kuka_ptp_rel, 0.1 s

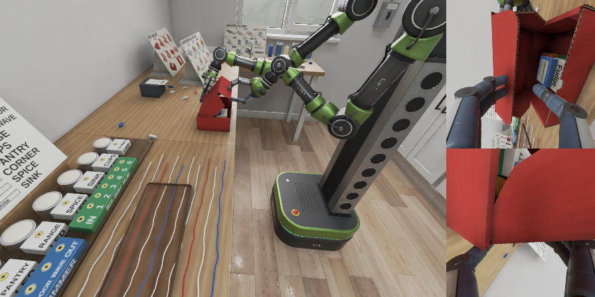R joints 2 36 66 27 -81 -97, 736 -66 98, 15 91 -38, -37 41 84, 75, tips 0 -47 146, 12 45 146, -12 45 147. L joints -34 5 117 -19 -94 29, 592 10 143, 96 2 -28, -28 -1 -96, 41, tips 0 29 145, 12 -29 147, -12 -29 146. Torso joints 550. Base. Camera 581 891 506, 4 -79 -62, -100 -8 4

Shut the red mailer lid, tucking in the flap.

R: PTP_REL {A1 -0.03, A2 -0.45, A3 0.61, A4 -0.02, A5 0.67, A6 -0.98}
R: GRIP(74.4)
L: PTP_REL {A1 0.11, A2 -0.27, A3 -0.49, A4 0.47, A5 0.30, A6 0.25}
L: GRIP(38.7)
